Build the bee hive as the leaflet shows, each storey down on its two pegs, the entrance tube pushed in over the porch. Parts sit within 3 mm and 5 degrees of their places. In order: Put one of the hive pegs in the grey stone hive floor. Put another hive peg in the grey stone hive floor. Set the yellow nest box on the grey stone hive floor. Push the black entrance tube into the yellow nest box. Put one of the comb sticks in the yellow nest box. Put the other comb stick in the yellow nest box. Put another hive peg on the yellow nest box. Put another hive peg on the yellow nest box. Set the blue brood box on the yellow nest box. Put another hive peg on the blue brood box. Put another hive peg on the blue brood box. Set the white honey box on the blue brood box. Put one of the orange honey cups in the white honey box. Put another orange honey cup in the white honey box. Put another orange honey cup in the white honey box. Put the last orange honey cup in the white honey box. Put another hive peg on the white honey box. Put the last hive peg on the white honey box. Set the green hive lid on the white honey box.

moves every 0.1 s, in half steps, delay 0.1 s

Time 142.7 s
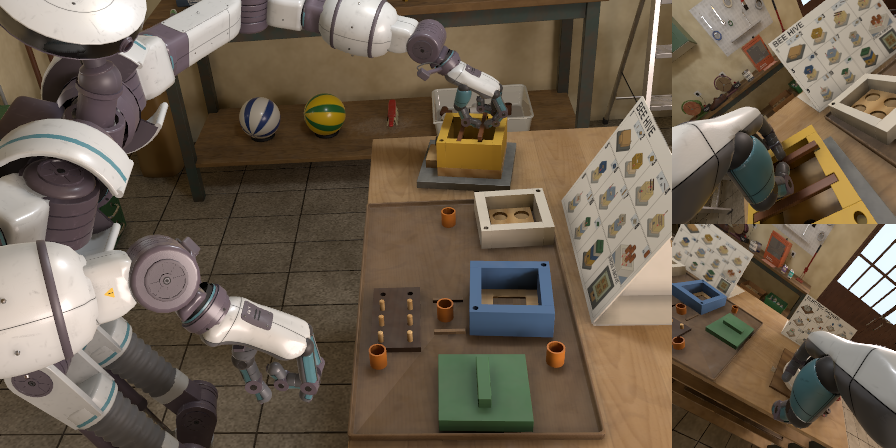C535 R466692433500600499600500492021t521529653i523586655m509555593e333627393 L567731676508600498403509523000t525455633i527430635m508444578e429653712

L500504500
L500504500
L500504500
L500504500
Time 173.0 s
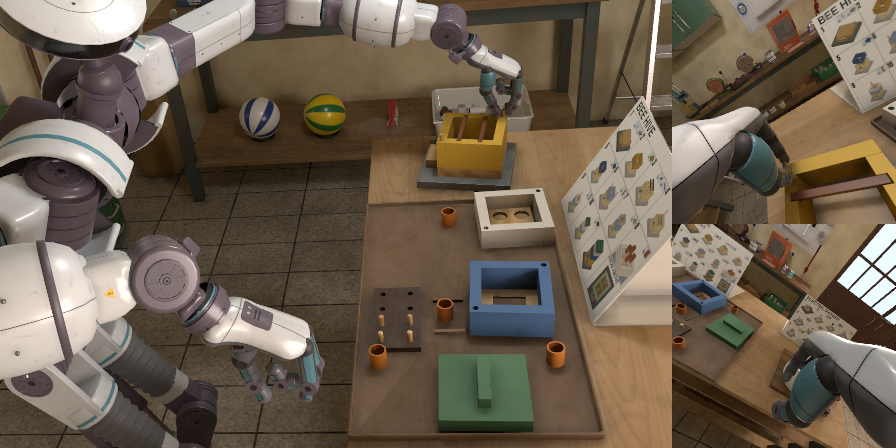C535 R466692433500600499600500492021t521529653i523586655m509555593e333627393 L581727689506600499400506501001t522457652i525428655m509444579e440652706

Lt500507501
hold
L500500500t500506501i500500501
L500484500e500488500
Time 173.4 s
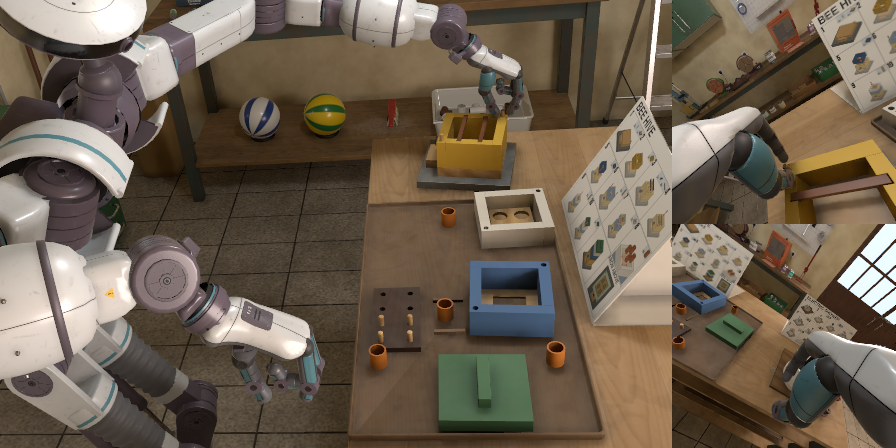C535 R466692433500600499600500492021t521529653i523586655m509555593e333627393 L581727689506600499400506501006t522461652i524424655m509444579e440652705

L500466497e498482501
L499452488t500499501i500498500m500500502e497480502
L495458474t500497500m500502508e498480501
L494468445m500501505e497480500
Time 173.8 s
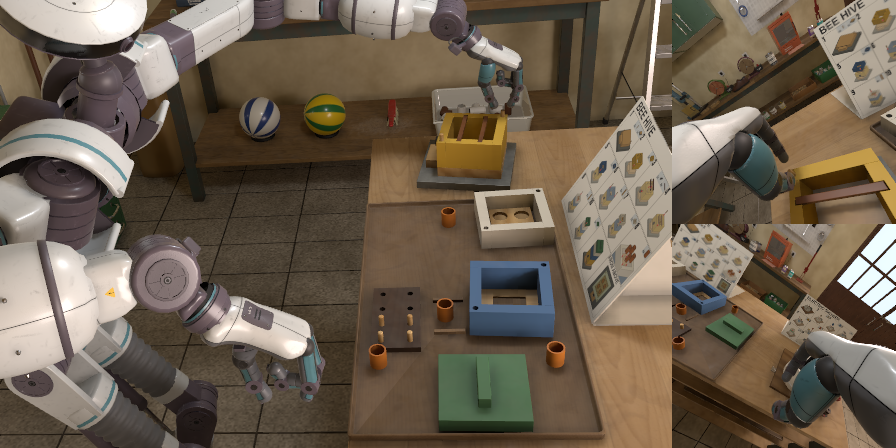C535 R466692433500600499600500492021t521529653i523586655m509555593e333627393 L580718687506600499400506501009t522463653i524423655m509444582e439648706

L490482418500502500500m500501508e505484496
L488492402i499500500m500499505e510486493
L488496395e515488489
L485504392500502503500m500500503e521490485
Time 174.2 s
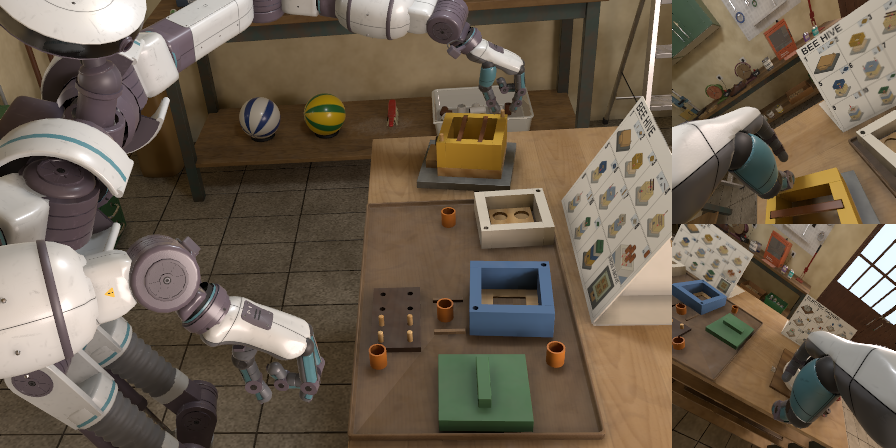C535 R466692433500600499600500492021t521529653i523586655m509555593e333627393 L578716667506600499400506501007t522462653i523422655m509445589e441644705

L486504393e524492482
L486502393500504500500m500500502e527492480
L485506395501504502500m500500502e528492477
L485506395500504503500e534496472
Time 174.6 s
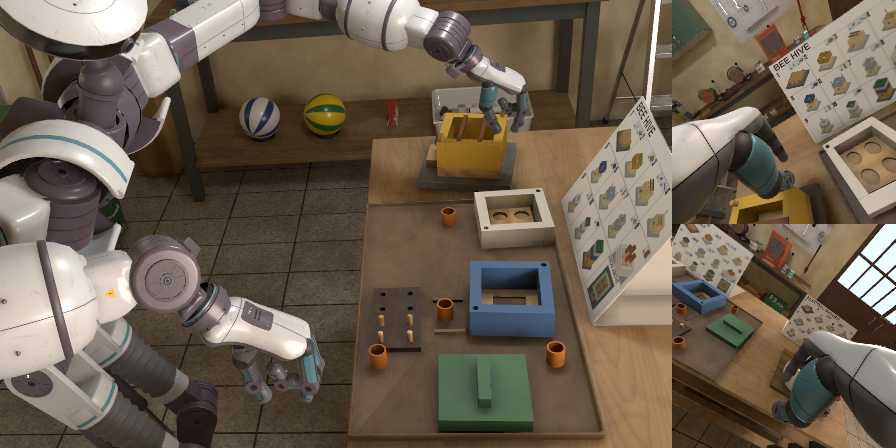C535 R466692433500600499600500492021t521529653i523586655m509555593e333627393 L575717643505600500400505504007t522462653i523422655m509445592e446643700

L486508393500504503500e535494470
L486512393500504503500e536498468
L486506393498504501500e538494464
L485512395500504503500e540496460
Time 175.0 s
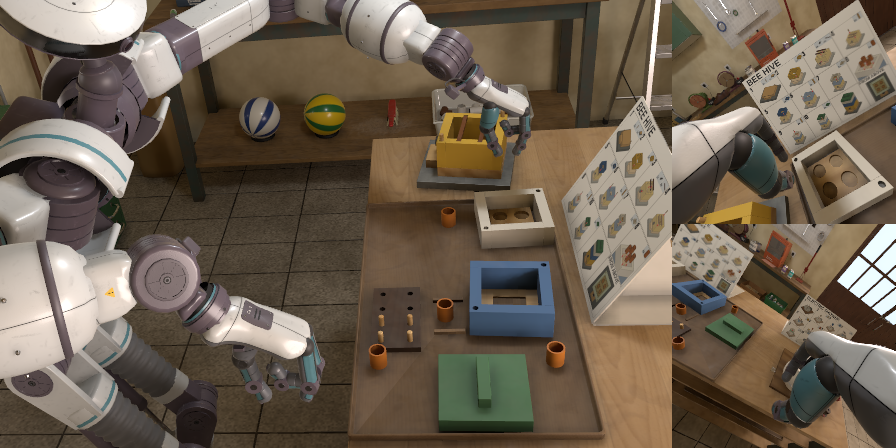C535 R466692433500600499600500492021t521529653i523586655m509555593e333627393 L571719620503600499400503506007t522462653i523422655m509445593e454642693

L486506396501504502500e541496458
L485512395501504502500e543500454
L486512393501504502500e543502451
L486508393498504501500e542502449
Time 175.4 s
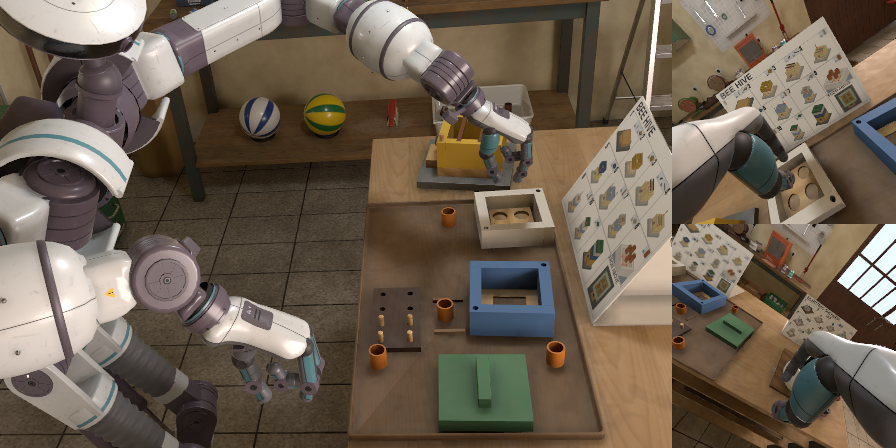C535 R466692433500600499600500492021t521529653i523586655m509555593e333627393 L568721597502600500400502509007t522462653i523422655m509445593e464641683

L485512395498504501500e545502442
L485512395500504500500e542500442
L486512393501504502500e543504436
L488512395e544506431
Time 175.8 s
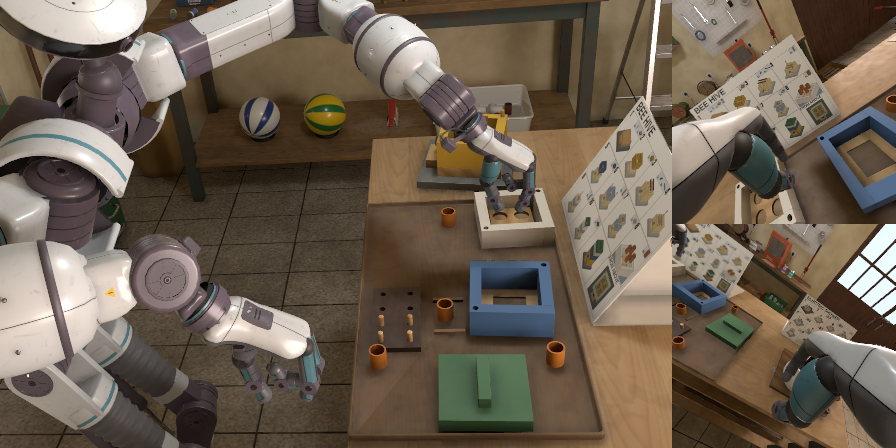C535 R466692433500600499600500492021t521529653i523586655m509555593e333627393 L565724574501600500401501512007t522462653i523422655m509445593e473642670

L488514395500502500500e541506430
L484520397500502500500e538510430
L485520399e534512431
L489526417500502500500e528516437
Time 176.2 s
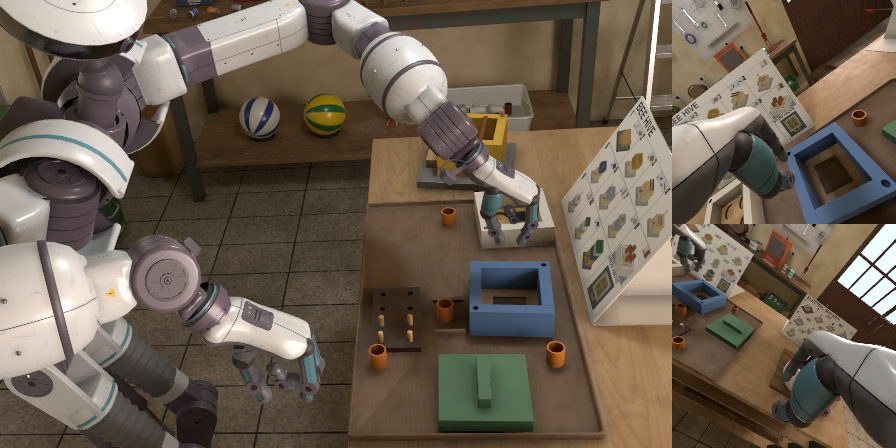C535 R466692433500600499600500492021t521529653i523586655m509555593e333627393 L562727551501600500401500513007t522462653i523422655m509445593e482644654

L492532439e520520453
L495534466e512520472
L497530490
L500518500
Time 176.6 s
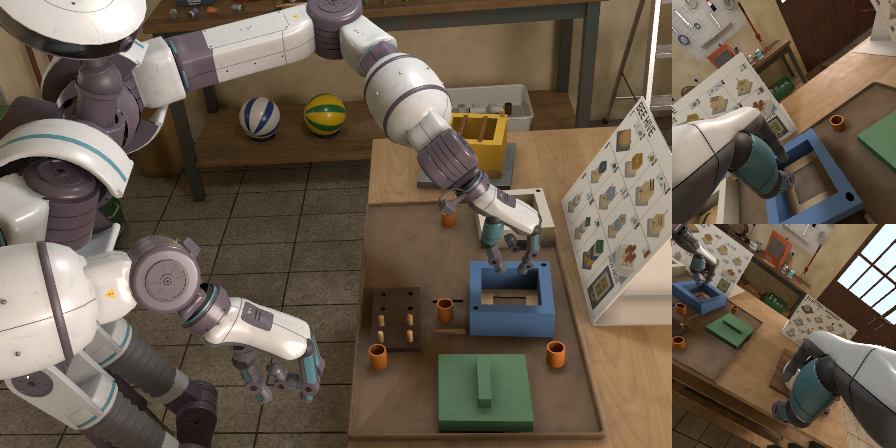C535 R466692433500600499600500492021t521529653i523586655m509555593e333627393 L560734542500600500401500514007t522462653i523422655m509445593e485648647

hold
hold
hold
Li500499500
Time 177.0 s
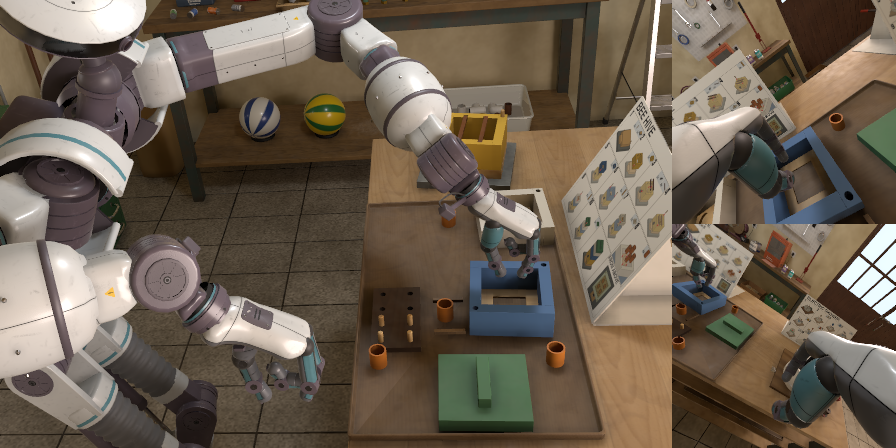C535 R466692433500600499600500492021t521529653i523586655m509555593e333627393 L560735542501600500401500514007t522462653i523422655m509445593e485648647

Lt499509503i499487501m499499506
Lt499536502i500458497m498485527
Lt499562492i501435485m496443546
Lt498565481i502439479m497412536
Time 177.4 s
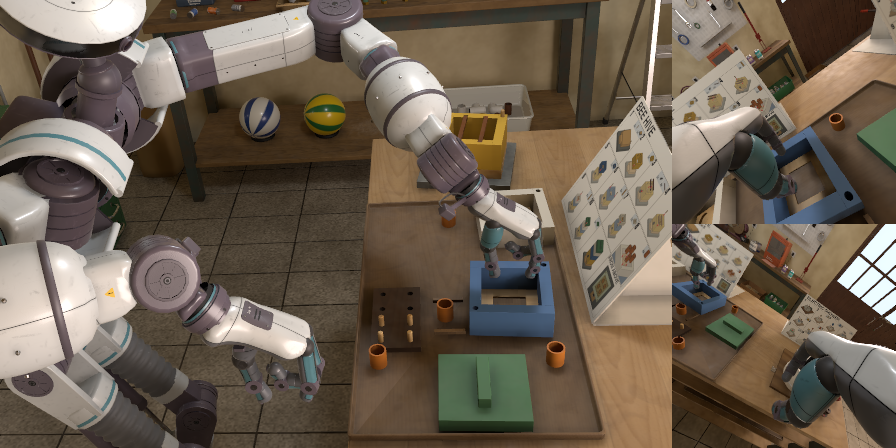C535 R466692433500600499600500492021t521529653i523586655m509555593e333627393 L560735542500600500401500514066t521494655i523384653m507430622e485648647

Lt498549477i504458479m499411510
Lt500526483i506479486
Lt502510491m501476491
Lt502503496
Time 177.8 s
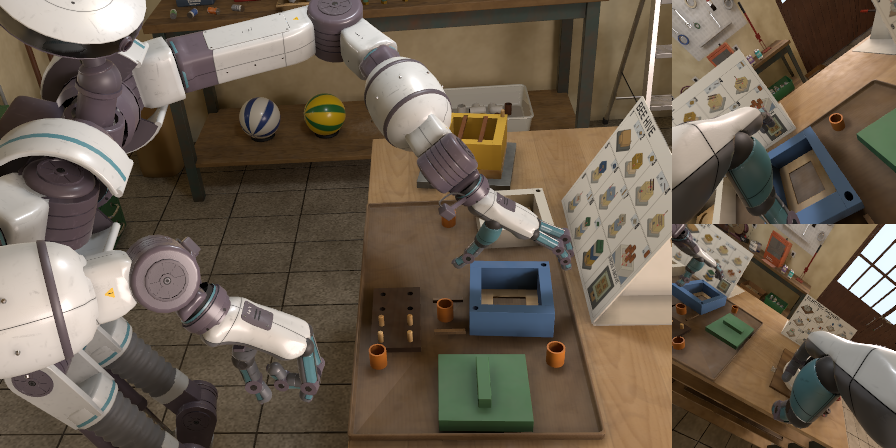C535 R466692433500600499600500492021t521529653i523586655m509555593e333627393 L560735542501600500401500514119t520543633i529341631m506342632e485648647

Lt501502497m500498499
hold
L498506501t500497501i500503503m500503503
L497524502
L496542501500500503500
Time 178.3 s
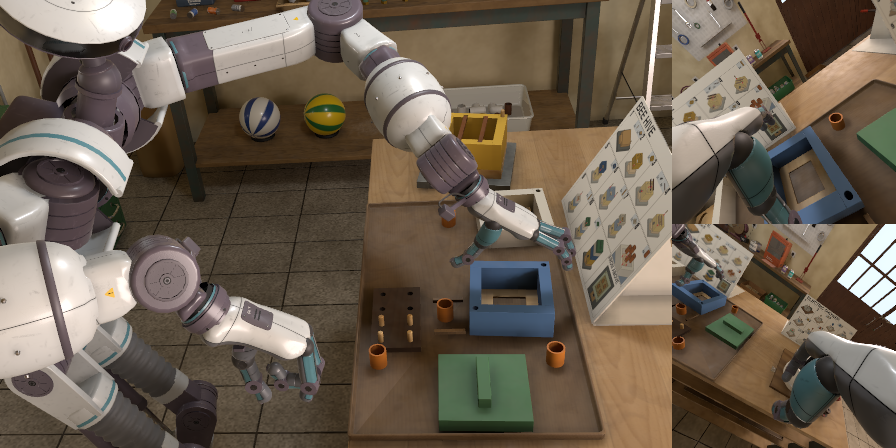C535 R466692433500600499600500492021t521529653i523586655m509555593e333627393 L560737543501600500401501514119t521542632i530342632m506342634e485650647

L497550500e504524495
L500544500e502520493
L500532500e502518496
L499516498e500510497
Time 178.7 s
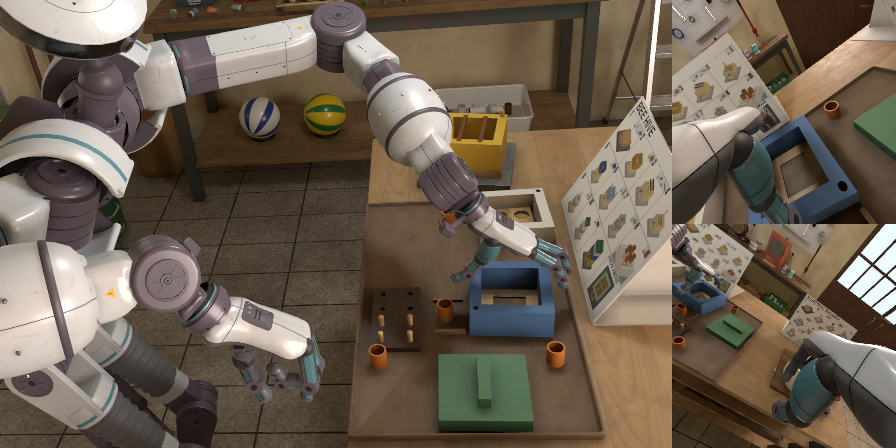C535 R466692433500600499600500492021t521529653i523586655m509555593e333627393 L560746543499600500401499514119t521540633i529343633m506343634e485654646

L497512500
hold
hold
Lt500498502i500502502m500503502
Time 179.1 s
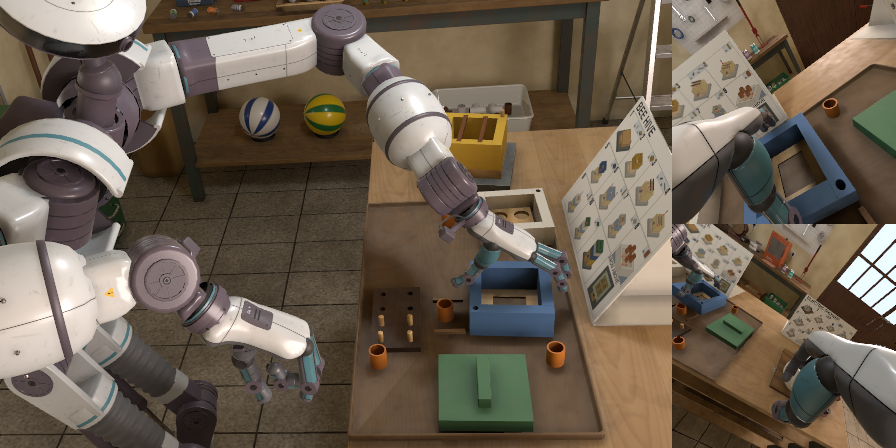C535 R466692433500600499600500492021t521529653i523586655m509555593e333627393 L560748542499600500401499514119t521540633i529343633m506343634e485655646

Lt500496506i500504505m500505505
Li500504505
Lt500496505i500505505m500505505
Lt500496503i500507506m500505505
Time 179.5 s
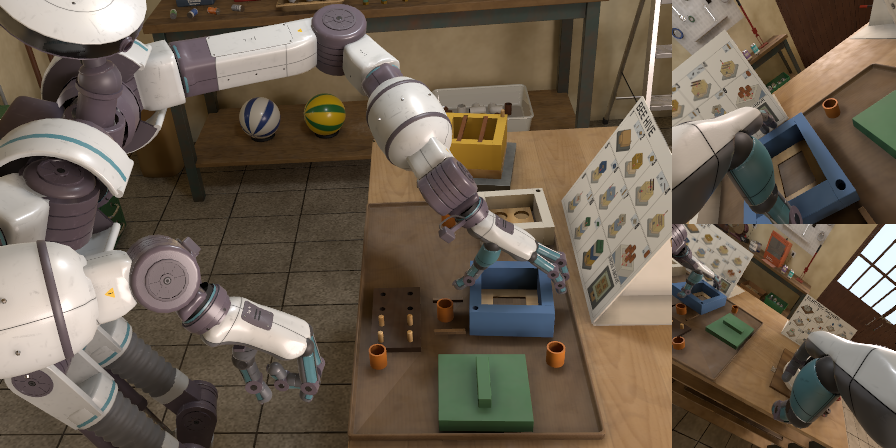C535 R466692433500600499600500492021t521529653i523586655m509555593e333627393 L560748542499600500401499514119t521536639i529348639m506348640e485655646

Li501508505m500506504
Lt500497501i501507505m500506504
Lt500498501m500506504
Li500501501m500505504
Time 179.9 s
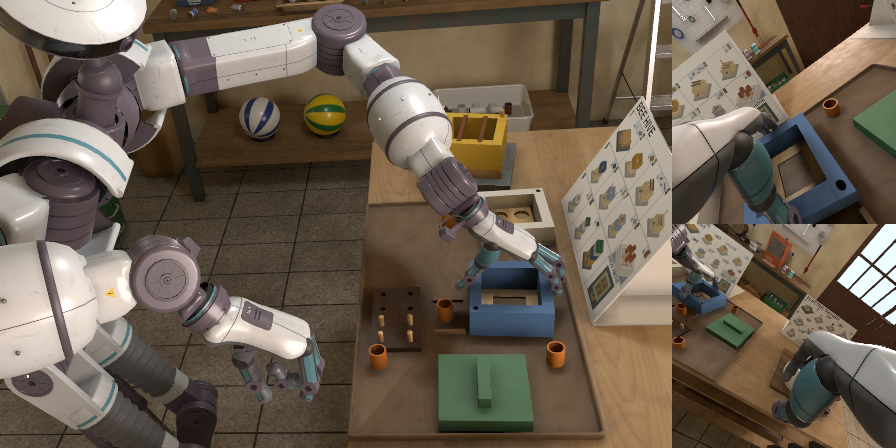C535 R466692433500600499600500492021t521529653i523586655m509555593e333627393 L560747543499600500401499514119t521533641i530354644m506354645e485655646

Lm500499500
Lt500498501i500507503m500502500
Lt500488506i499514506m500506501
Lt501478509i499521507m500511502
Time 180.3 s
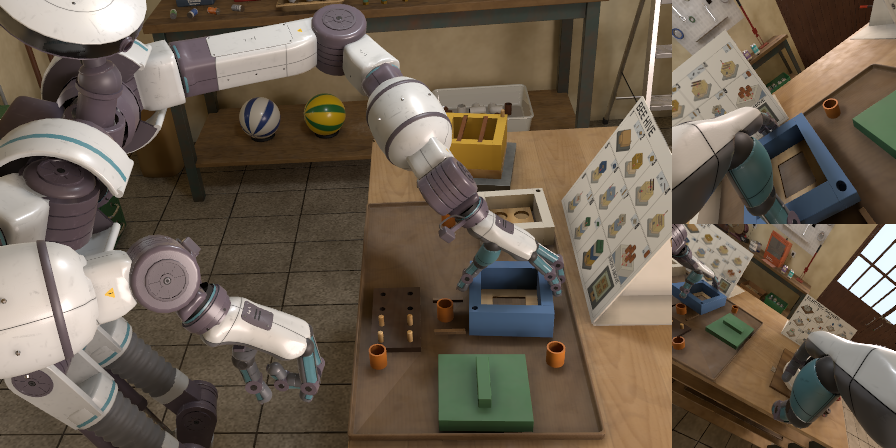C535 R466692433500600499600500492021t521529653i523586655m509555593e333627393 L560747542500600500401500514119t521530642i530356645m506356646e485655646

Lt501478509
Lt501474509i500522508m500511504
hold
Lt501474508m500511503
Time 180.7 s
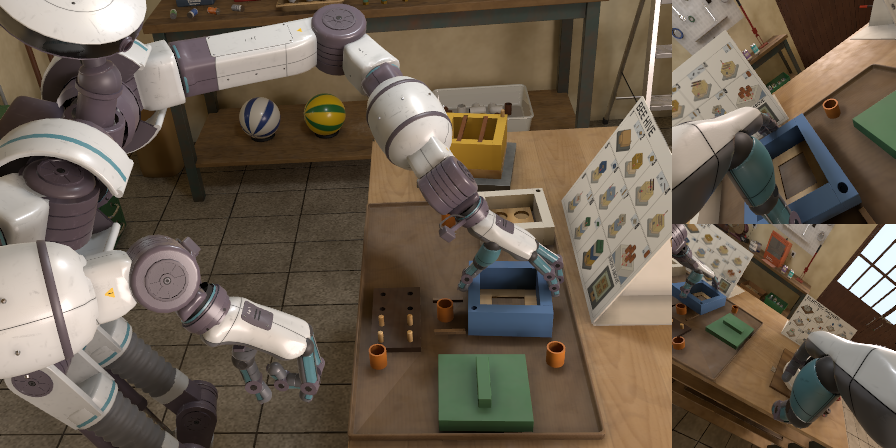C535 R466692433500600499600500492021t521529653i523586655m509555593e333627393 L560747543500600500401500514119t521528644i530358646m506358647e485655646

hold
hold
L501482502
L500460507500498500500
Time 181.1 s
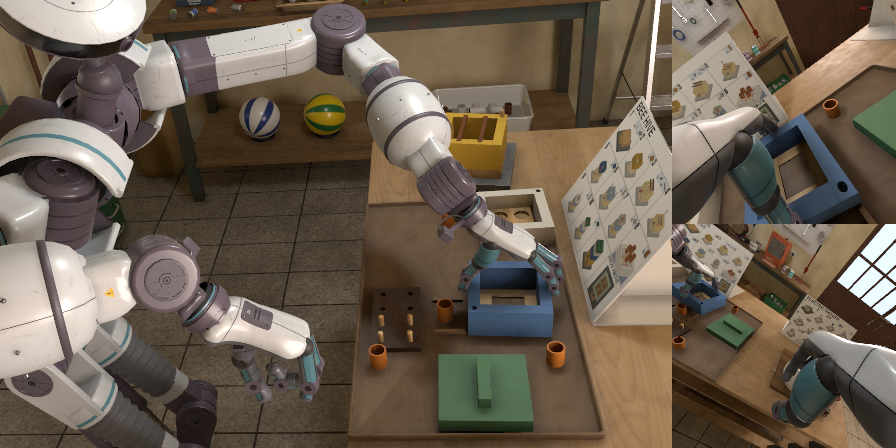C535 R466692433500600499600500492021t521529653i523586655m509555593e333627393 L559746543500600500401500514119t522528644i530357646m506358647e485655647

L502440530500492500500e488462528
L500434557500488500500e482456543
L499438583500484500500e474460559
L499448597498480501500e468468568
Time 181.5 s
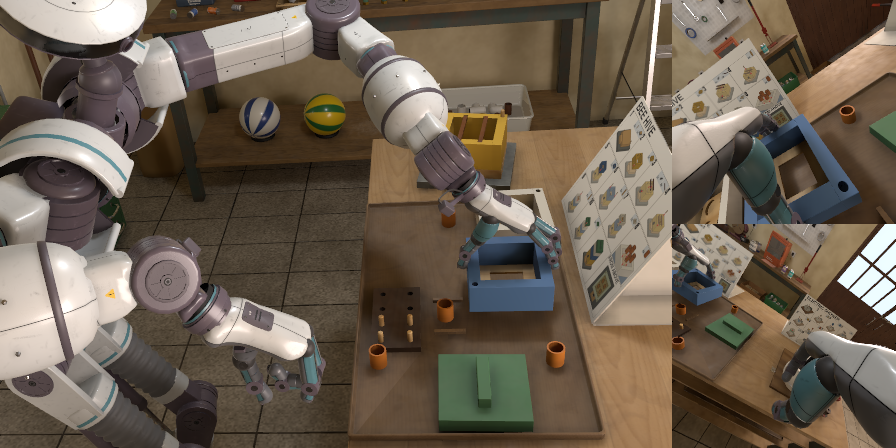C535 R466692433500600500600500492021t521529653i523586655m509555593e333627393 L560734554501600500400501506119t523527644i530357646m506358647e481647656

L500454604500476503500t498476507e465472568
L500458604501472502500e465476560
L501460603503470500500e464474556
L500464604501466502500e467478549
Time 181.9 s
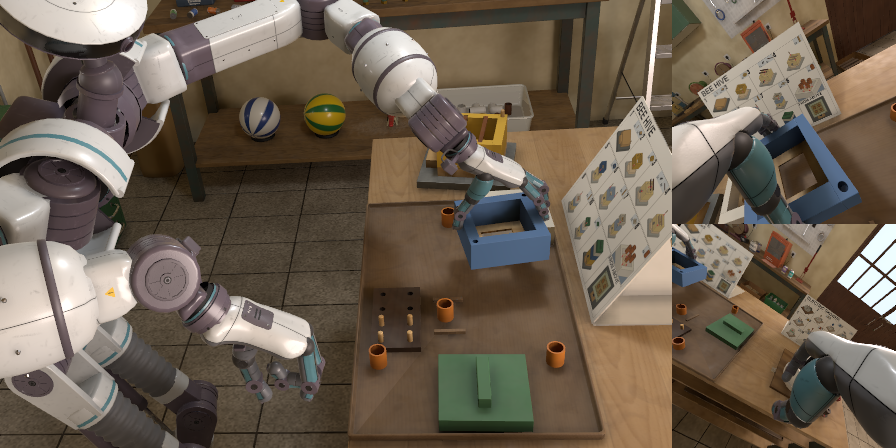C535 R466692433500600500600500492021t521529653i523586655m509555593e333627393 L560725577500600499401500486119t522527644i530357646m506358647e473642670

L500468602501462502500e469486545
L501468596500462500500e471486538
L500472592503462500500e475484531
L501474589503462500500e477484527
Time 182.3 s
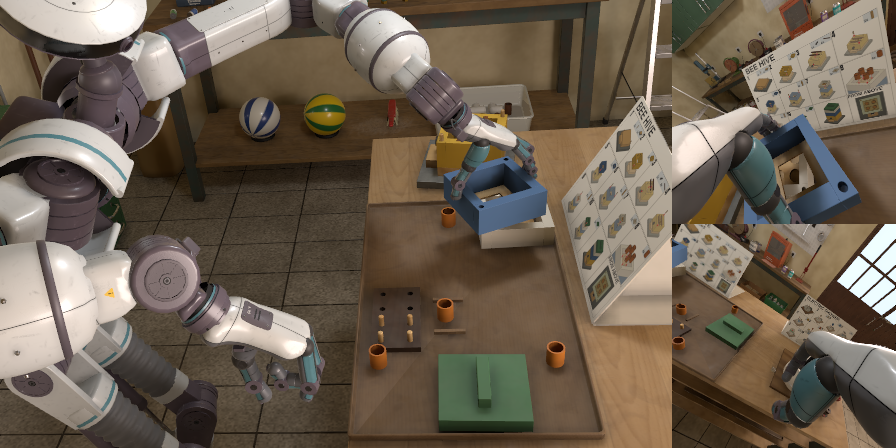C535 R466692433500600500600500492021t521529653i523586655m509555593e333627393 L560718598500600499409500458119t522527644i530357646m506358647e467639679

L501476586501462502500e481486521
L499476587501462502500e481490521
L499476587503462500500e481494521
L500476592503460500500e483490517
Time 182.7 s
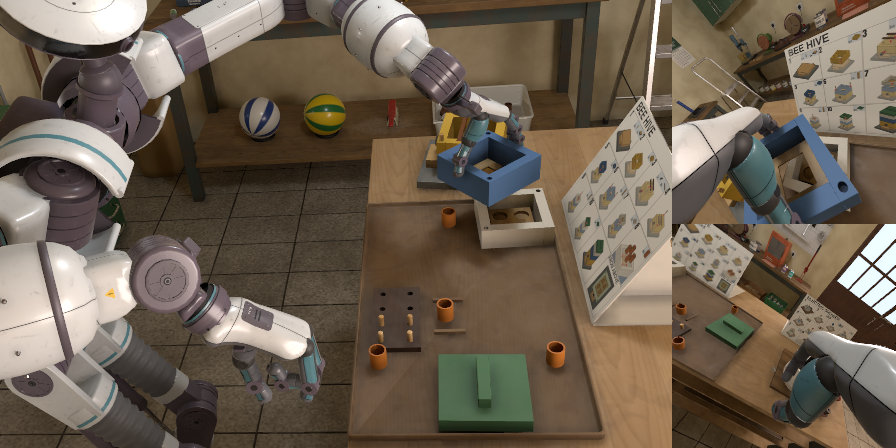C535 R466692433500600500600500492021t521529653i523586655m509555593e333627393 L560714617500600499425500434119t522527644i530357646m506358647e462637685

L501476593503462500500e481490519
L502476598503462500500e480492520
L500478604500464500500e478498524
L500478609500466500500e473496527
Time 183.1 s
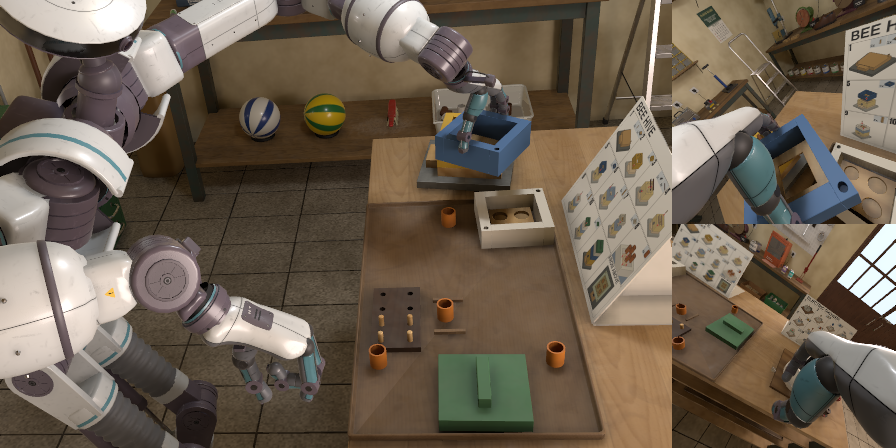C535 R466692433500600500600500492021t521529653i523586655m509555593e333627393 L560709639500600499446500416119t522527644i530357646m506358647e457636690

L499480610503470500500e477496522
L500476609503472500500e475498523
L500484609501476502500e475500523
L500498604501480502500e475506523
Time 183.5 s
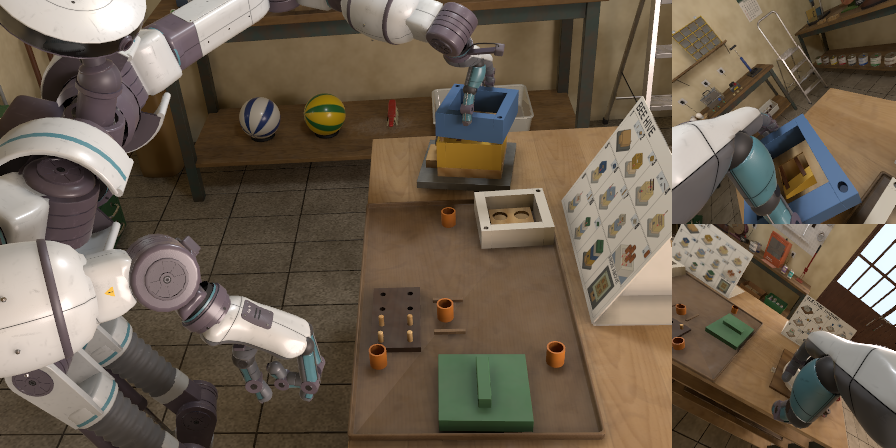C535 R466692433500600500600500492021t521529653i523586655m509555593e333627393 L560706663499600499466499406119t522527644i530357646m506358647e451636695

L502498588502486499500e477502519
L498518566502490499500e485508513
L499528536502494499500
L500528510
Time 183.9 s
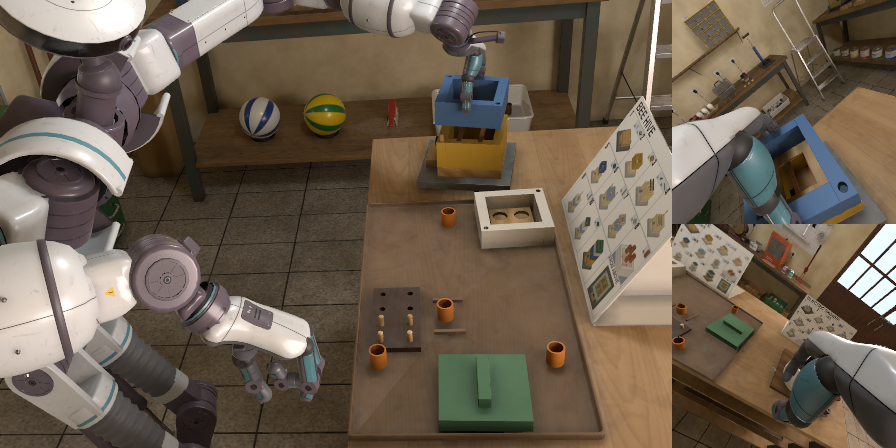C535 R466691433500600499600500492021t521529653i523586655m509555593e333627393 L560709678500600499474499404119t522527644i530357646m506358647e448638698

L499518498
hold
hold
hold
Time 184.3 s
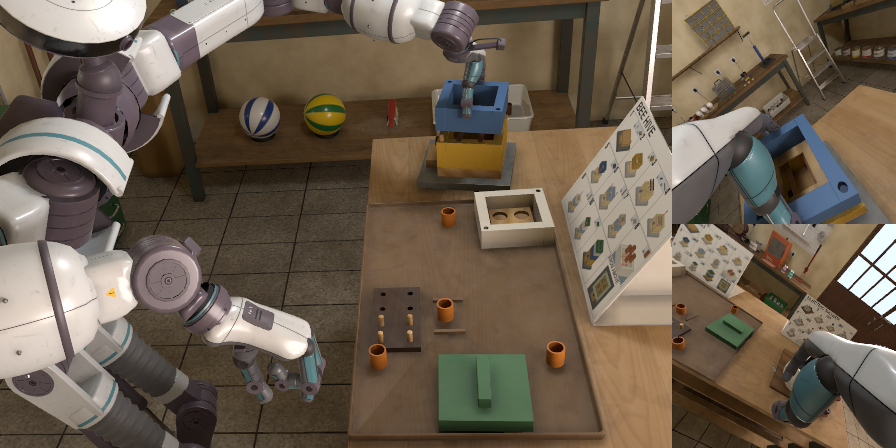C535 R466692433500600499600500492021t521529653i523586655m509555593e333627393 L560712678500600500474500404119t522527644i530357646m506358647e448639699

L500498500500498500500
hold
Lt499477507i499523507m501512503
hold
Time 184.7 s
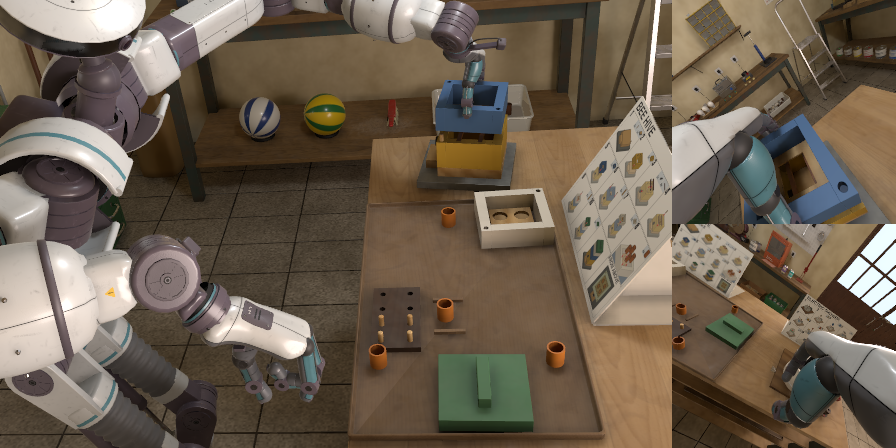C535 R466692433500600499600500492021t521529653i523586655m509555593e333627393 L560712678500600500475500403119t522527644i530357646m506358647e448639698

hold
hold
hold
L499496498
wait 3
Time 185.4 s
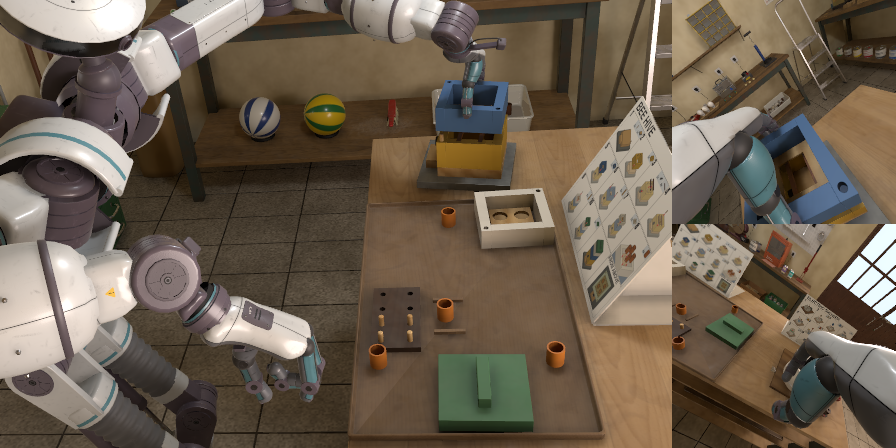C535 R466692433500600499600500492021t521529653i523586655m509555593e333627393 L560711678500600500475500403119t521527644i531357646m507358647e448639698

L498498501
L499504498
L499508498500500497500
L499508498
L499506498
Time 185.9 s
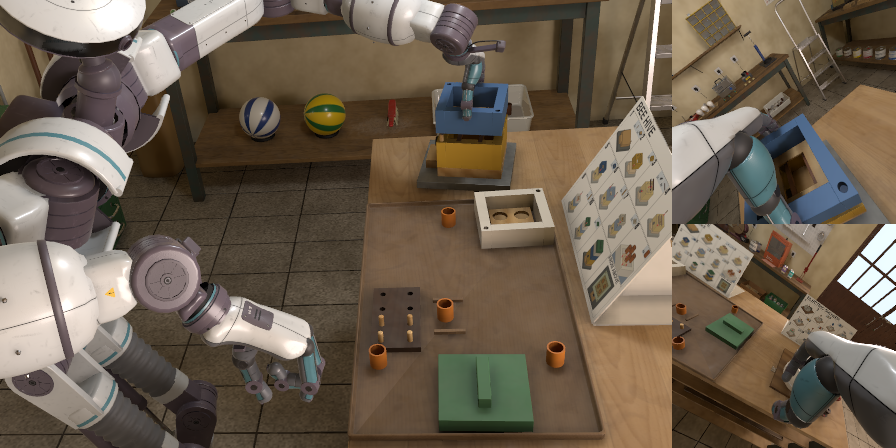C535 R466692433500600499600500492021t521529653i523586655m509555593e333627393 L560713678501600500475500403119t521527644i531357646m507358647e448640699

L499506498
L499506498
L500506500
L500508500
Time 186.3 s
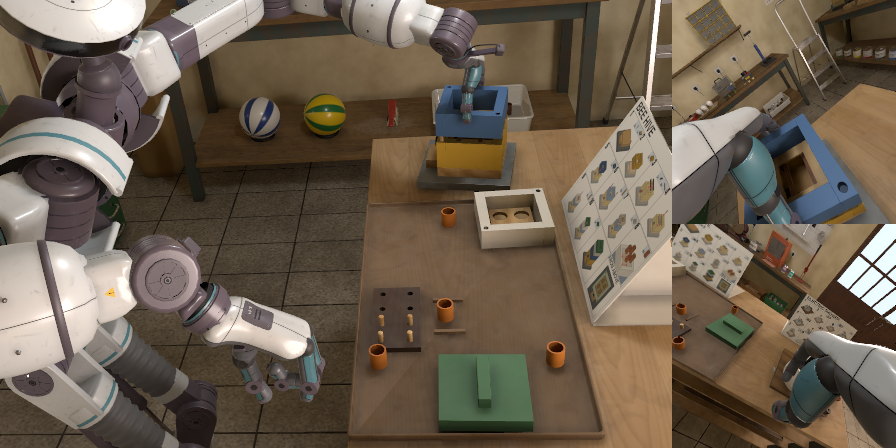C535 R466692433500600499600500492021t521529653i523586655m509555593e333627393 L560715677501600500475500403119t521527644i531357646m507358647e448641699

L499508498
L499508498
L500506500
L500506500
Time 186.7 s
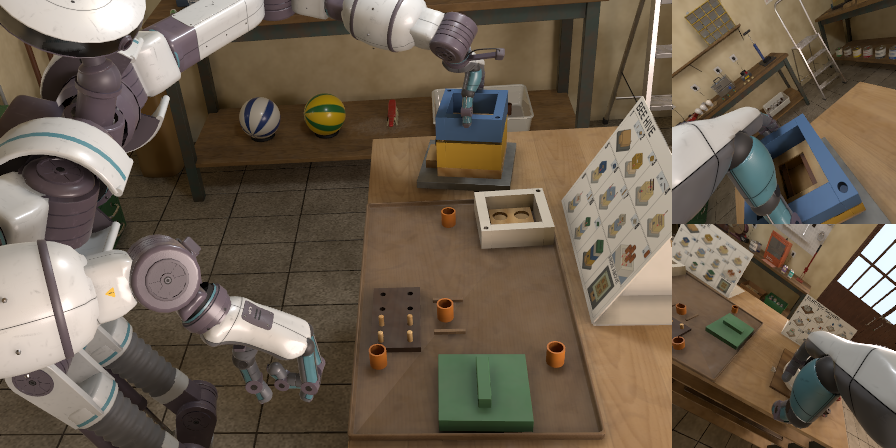C535 R466692433500600499600500492021t521529653i523586655m509555593e333627393 L560718677501600500475500403119t521527644i531357646m507358647e448642698

L500506500
L500504500t500478507m499513502
hold
hold
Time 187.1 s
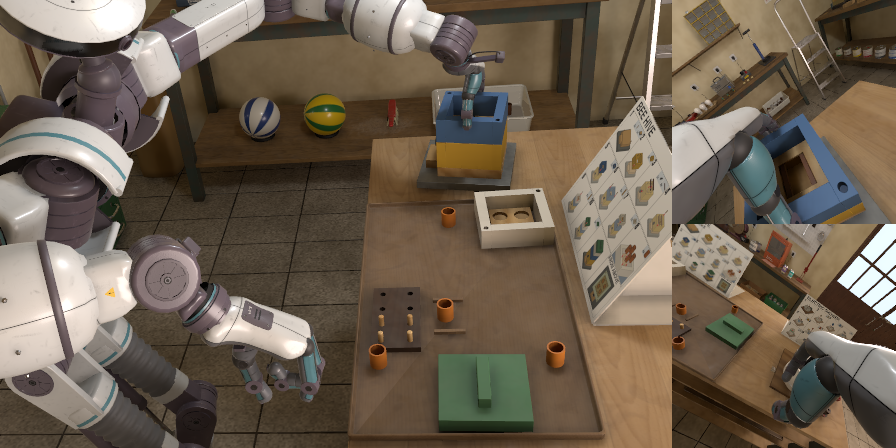C535 R466692433500600499600500492021t521529653i523586655m509555593e333627393 L560719677501600500474500403119t522527644i530357646m506358647e449642698

hold
hold
L500500500
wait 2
L500504500t499488505i499511505m500506502
Lt499500500i500500501m500500501
Lt499500500i500500499m500499500
L498504501t500501499i500500499m500500499
Lt503502498m500500498
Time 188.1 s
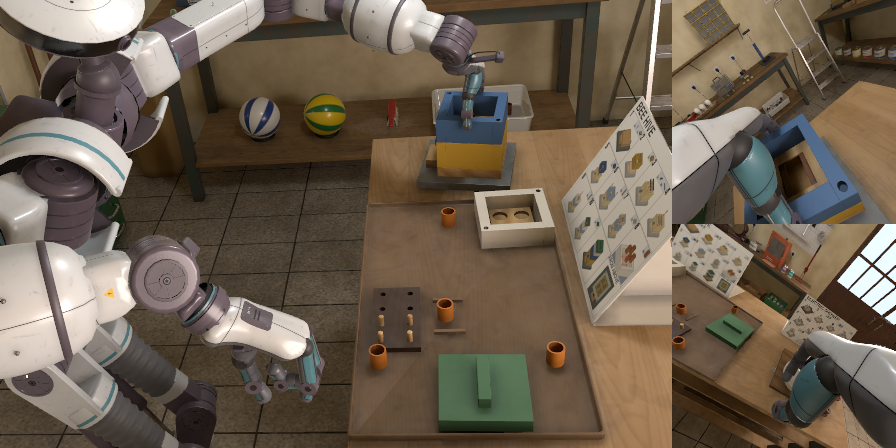C535 R466692433500600499600500492021t521529653i523586655m509555593e333627393 L560719677501600500474500403119t522528644i530355645m506356647e449643698

Lt502502498i500500499m500500498
Lt497504497i500496496m500495495
Lt497509493i500492492m500491492
Lt497509489i500489490m500489491
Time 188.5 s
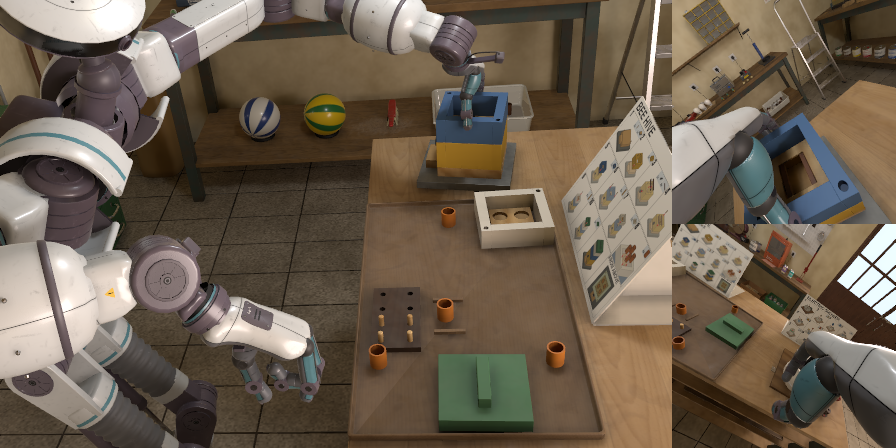C535 R466692433500600499600500492021t521529653i523586655m509555593e333627393 L560719677501600500474500403119t522532641i530353642m506353643e448643699

Lt500505493i500493494m500493494
Lt501501498i500497498
hold
L500492500e500492500
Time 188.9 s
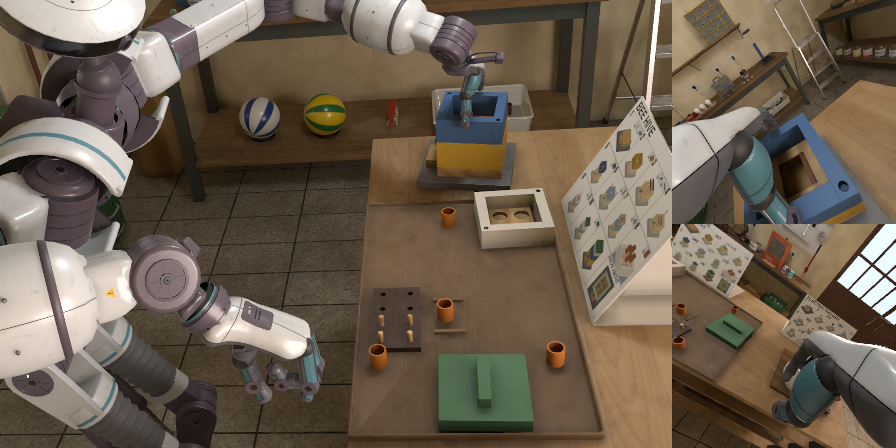C535 R466692433500600499600500492021t521529653i523586655m509555593e333627393 L560719677501600500475500403119t520539634i530344635m506344636e448643699

L500478500e500486500
L500460500e494480502
L500446500
L502448499
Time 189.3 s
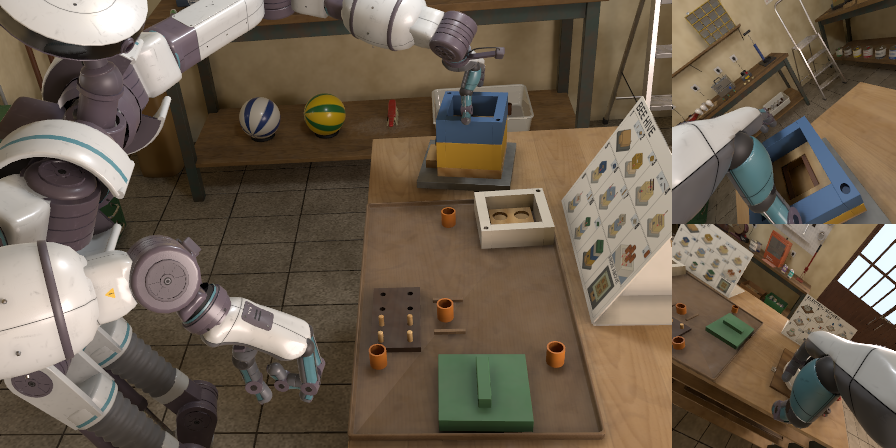C535 R466691433500600499600500492021t521529653i523586655m509555593e333627393 L560713678501600500474500403119t521539634i530344635m506344636e448639699

L500466500
L501478502
hold
hold
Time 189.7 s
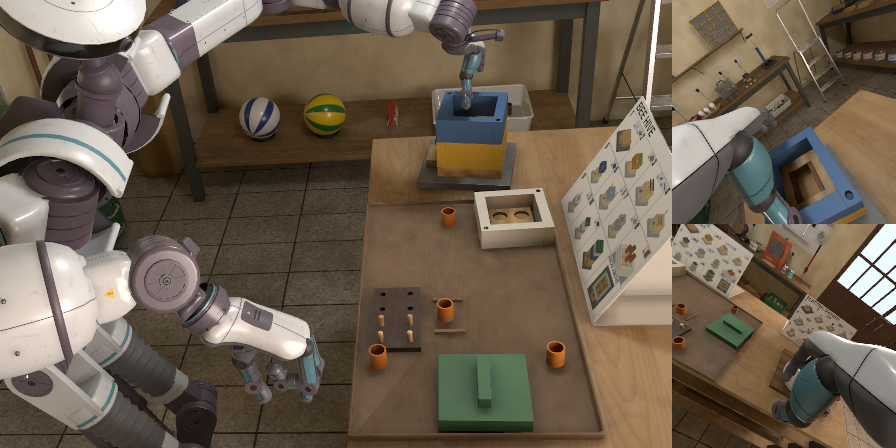C535 R466692433500600499600500492021t521529653i523586655m509555593e333627393 L560706678501600500474500403119t521539634i530344635m506344636e447637699

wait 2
Lt500499500i499502501m500501501
Lt501495505i497507507m500518506
Lt502487512i494511511m500568499
Lt499480515i493521515m501588477
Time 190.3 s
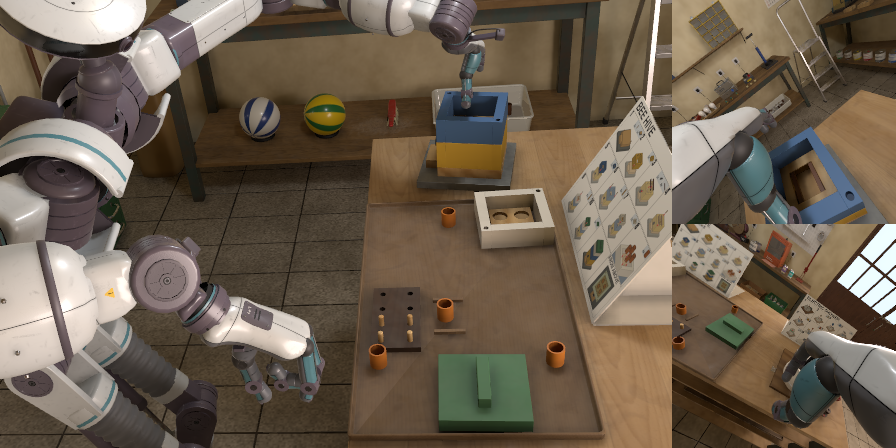C535 R466692433500600499600500492021t521529653i523586655m509555593e333627393 L560706678501600500475500403119t521537637i528348639m506355640e447637699

Lt500481512i494525513m503576452
Lt503487507i497516507m501538458
Lt501493503m501512481
Lm501503493
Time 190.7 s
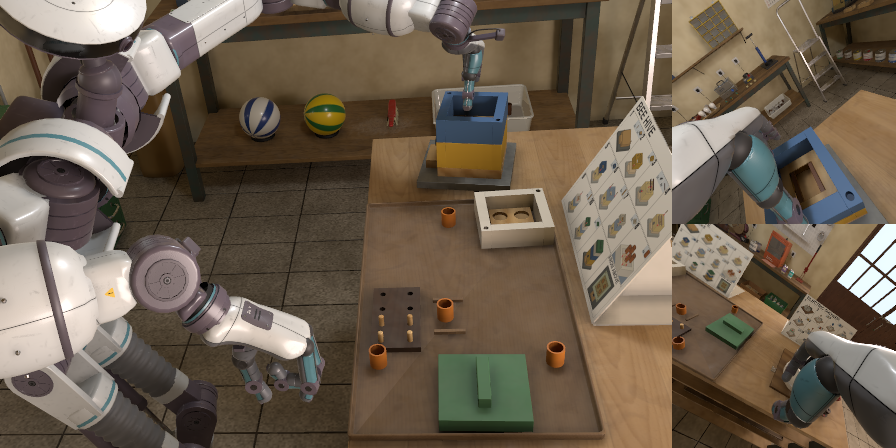C535 R466692433500600499600500492021t521529653i523586655m509555593e333627393 L560706678501600500475500403087t523516651i522372653m508444597e447637699

hold
Lt499499500
hold
L497498492500502500500t499497501i500510502
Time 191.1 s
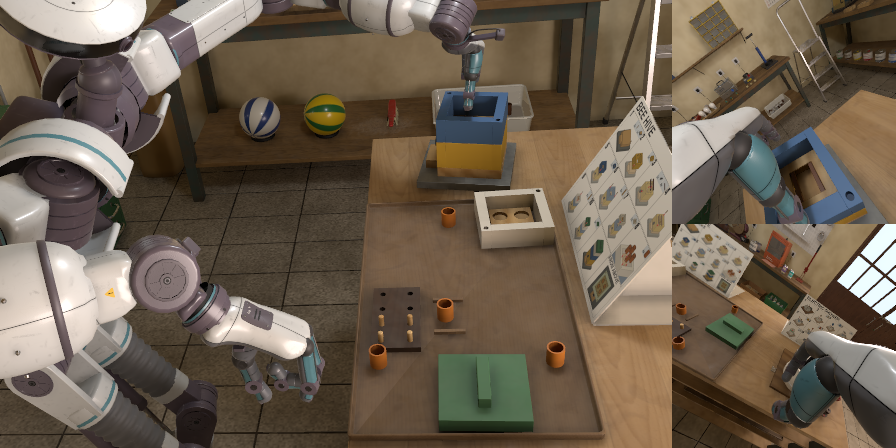C535 R466692433500600499600500492021t521529653i523586655m509555593e333627393 L560706678501600500475500403085t522514652i522371653m509446593e447637699

L491494474500506500500t500494501i500513502
L485490452500510500500t500491501i500515501e497486500
L475488429500514500500t500489500i500512500
L469488411500520500500t500490500i500511500
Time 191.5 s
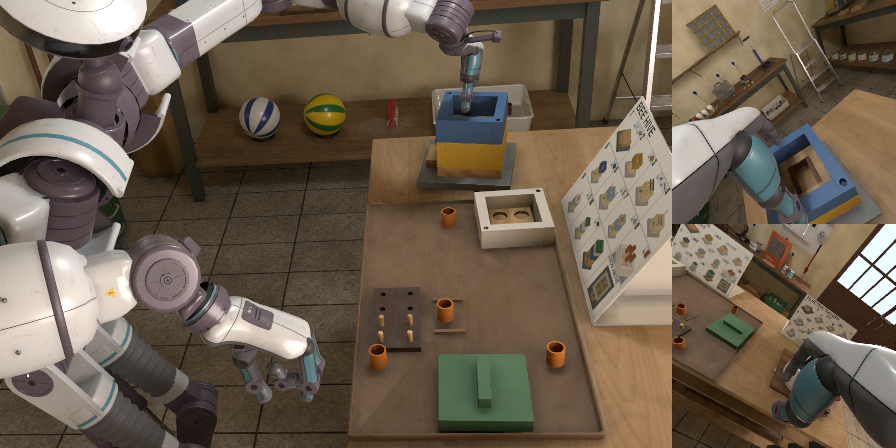C535 R466692433500600499600500492021t521529653i523586655m509555593e333627393 L557705670502600500469501405069t522506653i522386655m509446593e447635699

L466490403500524500500t500490500i500510500e500488497
L465496399500526500500t500489500i500511500
L465502399500530503500t500489500i500511500
L467508400500534503500t500488500i500511500e506500495
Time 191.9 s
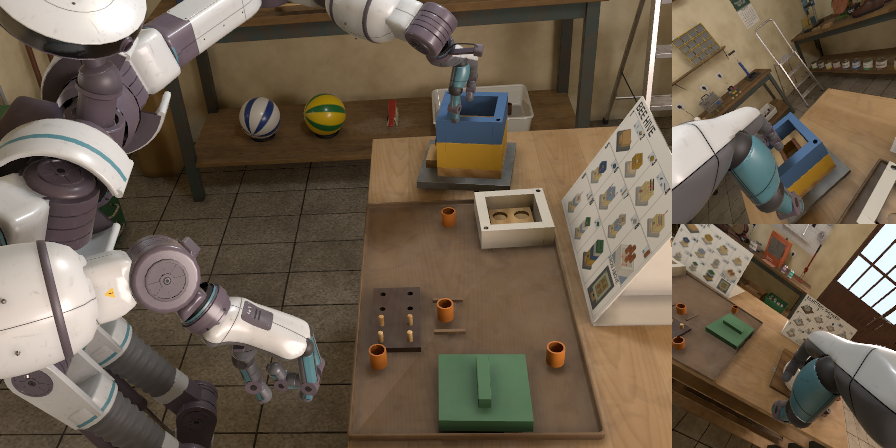C535 R466692433500600499600500492021t521529653i523586655m509555593e333627393 L550703649502600501452502412050t522493653i522399654m509446593e447634698

L470508408498536501500t500489500i501511500e505492494
L472512414498538501500t500489500i501511500
L474510420498538501500t500490500i501511500
L473516426498538501500t500490500i501509500
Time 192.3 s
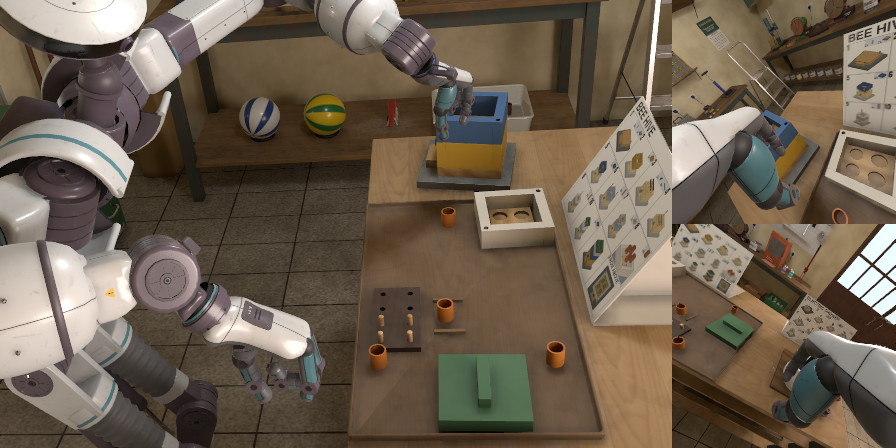C535 R466692433500600499600500492021t521529653i523586655m509555593e333627393 L543705629501600501430502429029t522479653i523413655m509446593e449634697

L476514431498536501500t500490500i500504500e503500498
L479514434498536501500t500490500i500503500e503498498
L480512435498538501500t500500499e503502498
L478516437498538501500t501492498i502512497m500500498e505506496
